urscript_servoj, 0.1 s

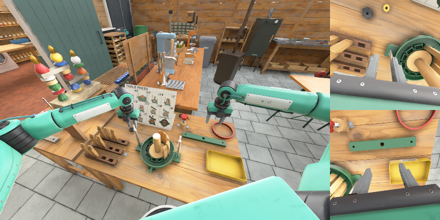R joints 101 74 -107 118 -90 83 -112, 482 -391 221, 0 0 -100, -41 -91 0, 60. L joints 81 26 -86 94 81 -90 45, 598 66 186, 1 -1 -100, -39 -92 0, 27. Torso joints 676. Base. Camera 137 -21 694, 72 -17 -67, -24 -97 0
servoj([1.7680, 1.2892, -1.8666, 2.0608, -1.5755, 1.4510, -1.9590]) # right
rq_move(115) # right
servoj([1.4053, 0.4459, -1.5027, 1.6381, 1.4132, -1.5664, 0.7835]) # left
rq_move(192) # left
set_torso([0.676])
set_base([0.000, 0.000, 0.0000])

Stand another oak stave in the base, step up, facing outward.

servoj([1.3882, 0.4972, -1.4825, 1.6360, 1.4011, -1.5739, 1.0416]) # left
set_base([0.000, 0.000, 0.0004])
